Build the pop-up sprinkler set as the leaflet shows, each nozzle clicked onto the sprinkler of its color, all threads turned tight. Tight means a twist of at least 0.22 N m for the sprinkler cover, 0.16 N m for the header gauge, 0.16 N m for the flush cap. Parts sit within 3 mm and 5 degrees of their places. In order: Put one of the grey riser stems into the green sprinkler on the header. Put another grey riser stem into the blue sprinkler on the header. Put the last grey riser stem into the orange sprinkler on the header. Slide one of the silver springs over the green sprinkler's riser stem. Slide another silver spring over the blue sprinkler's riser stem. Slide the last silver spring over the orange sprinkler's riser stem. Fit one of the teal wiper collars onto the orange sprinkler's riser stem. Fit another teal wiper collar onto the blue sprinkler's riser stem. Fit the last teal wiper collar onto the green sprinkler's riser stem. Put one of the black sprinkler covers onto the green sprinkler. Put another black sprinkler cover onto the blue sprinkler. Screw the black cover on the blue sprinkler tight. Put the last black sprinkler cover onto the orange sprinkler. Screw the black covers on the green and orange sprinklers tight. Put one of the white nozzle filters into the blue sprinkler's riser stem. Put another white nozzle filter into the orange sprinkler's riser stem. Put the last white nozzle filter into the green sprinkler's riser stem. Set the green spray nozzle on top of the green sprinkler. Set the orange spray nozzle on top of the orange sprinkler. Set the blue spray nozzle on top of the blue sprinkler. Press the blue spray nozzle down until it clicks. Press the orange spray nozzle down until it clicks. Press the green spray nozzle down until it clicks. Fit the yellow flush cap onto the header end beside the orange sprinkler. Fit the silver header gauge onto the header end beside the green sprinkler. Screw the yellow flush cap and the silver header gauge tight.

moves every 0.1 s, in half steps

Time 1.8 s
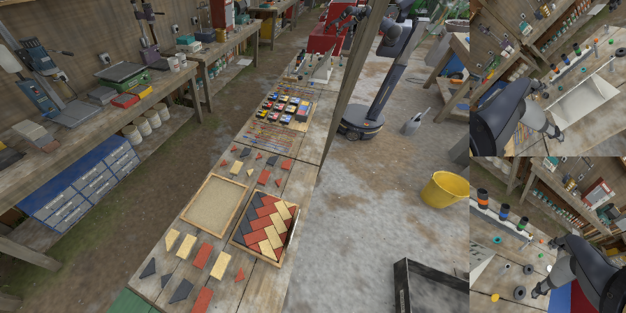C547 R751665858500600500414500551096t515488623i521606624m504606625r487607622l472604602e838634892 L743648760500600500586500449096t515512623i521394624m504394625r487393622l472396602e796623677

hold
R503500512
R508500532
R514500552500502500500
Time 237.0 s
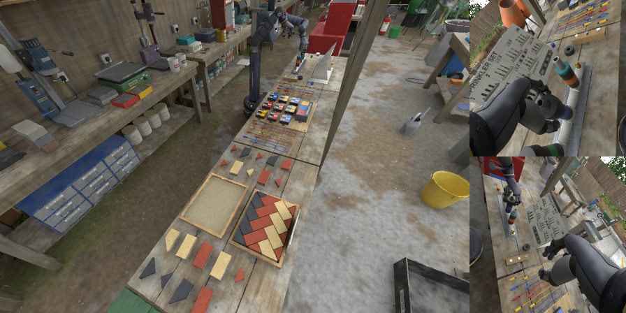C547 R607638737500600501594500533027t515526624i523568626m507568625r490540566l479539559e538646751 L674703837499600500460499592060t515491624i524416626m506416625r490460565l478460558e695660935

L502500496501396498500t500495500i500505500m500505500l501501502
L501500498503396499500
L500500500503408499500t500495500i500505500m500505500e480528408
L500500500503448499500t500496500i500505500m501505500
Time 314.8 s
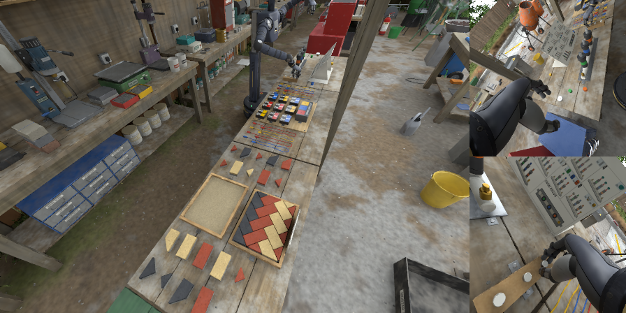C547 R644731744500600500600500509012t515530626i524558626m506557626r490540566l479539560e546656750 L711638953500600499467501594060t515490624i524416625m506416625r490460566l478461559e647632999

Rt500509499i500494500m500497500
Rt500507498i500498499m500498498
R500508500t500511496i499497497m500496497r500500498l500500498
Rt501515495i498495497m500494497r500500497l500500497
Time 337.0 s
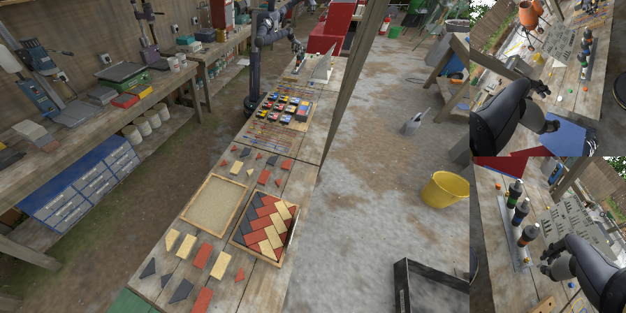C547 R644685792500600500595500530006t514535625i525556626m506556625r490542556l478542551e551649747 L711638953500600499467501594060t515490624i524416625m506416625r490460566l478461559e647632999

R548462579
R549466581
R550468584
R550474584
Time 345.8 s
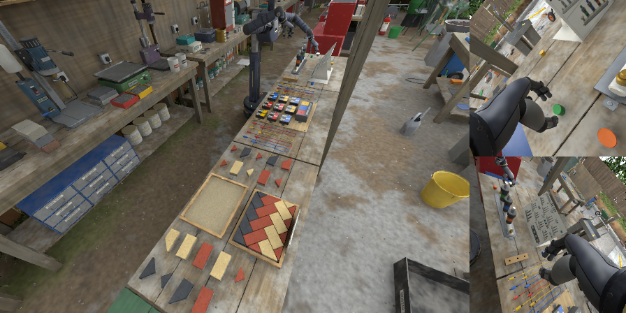C547 R607637737500600500595500530022t515529624i523566625m506565625r490540566l478539560e522624759 L727728901500600500432500573042t515482625i524425625m506424625r490460566l478461559e674653985

L500516500
L498528499
L500536500
L500536500
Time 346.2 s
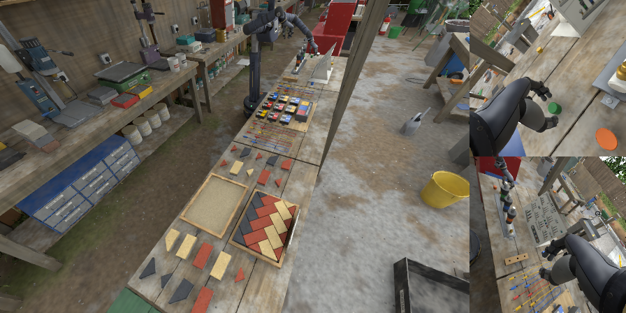C547 R607637737500600500595500530022t515529624i523566625m506565625r490540566l478539560e522624759 L727735901500600500432500573042t515482625i524425625m506424625r490460566l478461559e675655984

L500528500
L500518500t500495500i500505500m500504500
L500510500
L500504500t500495500i500505500m500504500
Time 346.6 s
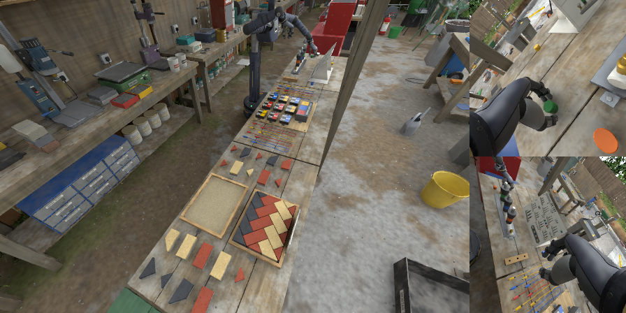C547 R607637737500600500595500530022t515529624i523566625m506565625r490540566l478539560e522624759 L727739901500600500432500573034t515478625i524429625m506428625r490460566l478461559e675657983

Lt500495500i500505500m500504500
Lt500496500i500505500m500504500
Lt500496500i500505500m500504500
L500500500t500495500i500505500m500504500
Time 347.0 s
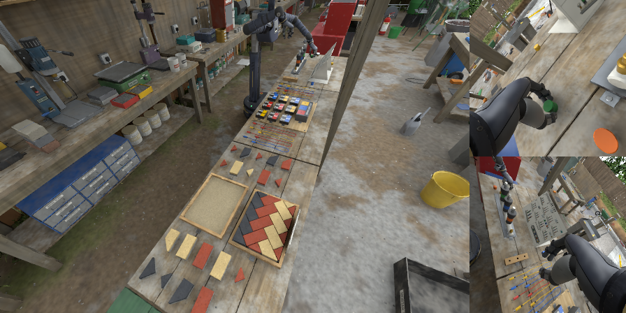C547 R607637737500600500595500530022t515529624i523566625m506565625r490540566l478539560e522624759 L727739901500600500432500573025t515473625i524435625m506433625r490460566l478461559e675658983

Lt499495500i500505500m500504500
Lt499500500i500500499m500504500
Li500499499m500505500
Lt501494498i499503499m500501499
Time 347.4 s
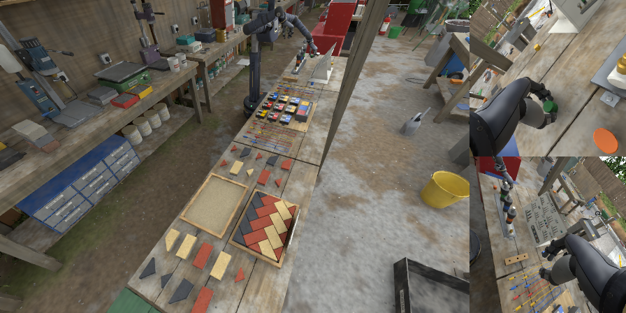C547 R607637737500600500595500530022t515529624i523566625m506565625r490540566l478539560e522624759 L727739901500600500432500573023t514474625i524435625m506437625r490460566l478461559e675658983

Lt502485496i499507499m500503498r500499498l500499498
Lt501485496i499507499r500500497l501500497
L500490500t501484496i499509498m500506498r500500497l501499497
L498472499r500500497l501499497
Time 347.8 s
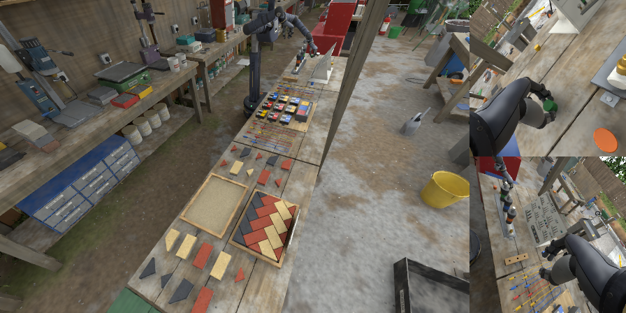C547 R607637737500600500595500530022t515529624i523566625m506565625r490540566l478539560e522624759 L727737901500600500432500573020t515470624i524436626m506436625r490460563l479460556e675657983

L493454492i499510497r500500497
L480440480t502485496r500500497l500500498
L468430468499500502500i498510497r500500497l500500498e502478505
L461424460t502484495l500500498e506478501
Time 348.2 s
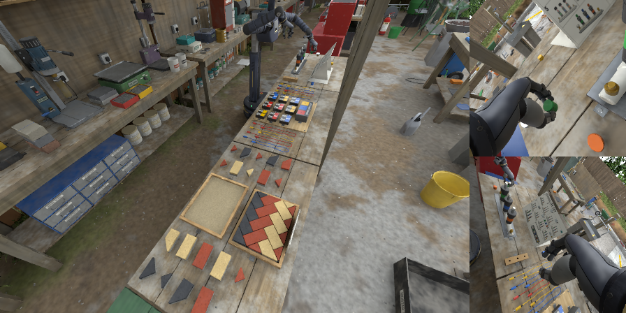C547 R607637737500600500595500530022t515529624i523566625m506565625r490540566l478539560e523624759 L722723896500600500431500573019t515471624i524436625m506436625r490460559l479460553e674653985

L454424455t502483495i498510497m500507497r500499497l500499498e509484495
L452426452t502481494i498511497m499508497l500499498
L452426452t503480494i498512497
L452426452i498512496r500499499l500499499
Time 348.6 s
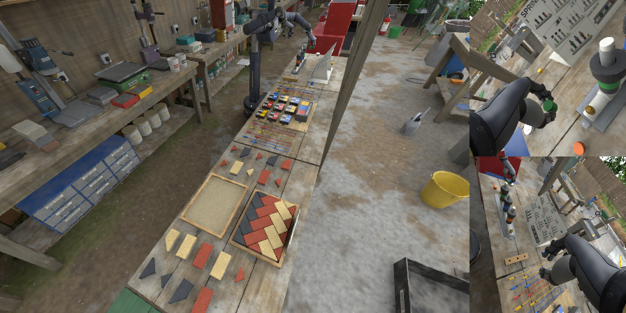C547 R607637737500600500595500530022t515529624i523566625m506565625r490540566l478539560e522624759 L711707885500600500431500573019t515470624i524436626m505437625r490459557l478459551e677650983

L450426451
L451426449t502480494r499498499
L452428452
L453428453e536484448
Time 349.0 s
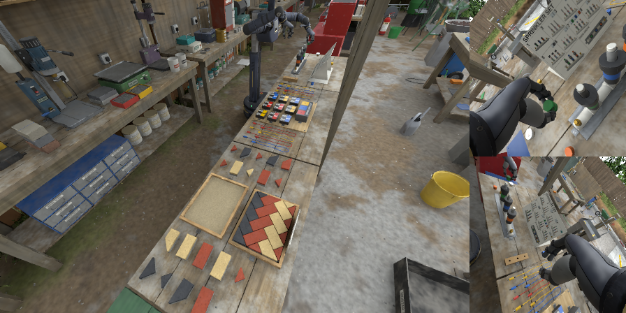C547 R607637737500600500595500530022t515529624i523566625m506565625r490540566l478539560e522624759 L700690875500600500431500573019t515470624i524436625m505437625r490457556l478458551e683649975

L454436455e536480444
L459446460
L465466467
L474492475
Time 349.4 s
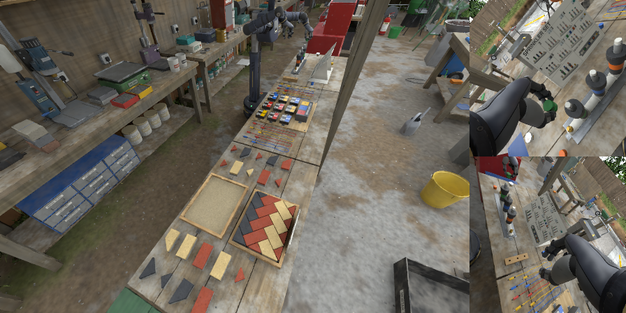C547 R607638737500600500595500530022t515529624i523566625m506565625r490540566l478539560e523624759 L692681866500600500432500573019t515470624i524436625m505437625r490457556l478458551e690646964

L485506484
hold
L498502499
hold
hold
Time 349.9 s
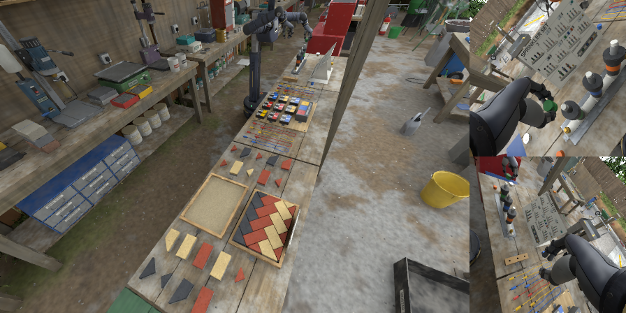C547 R607637737500600500595500530022t515529624i523566625m506565625r490540566l478539560e523624759 L690682865500600500431500573019t515470624i524436625m505437625r490457556l478458551e691647961

L490508493499500502500
L480516486
L482518487497500501500
L487516490
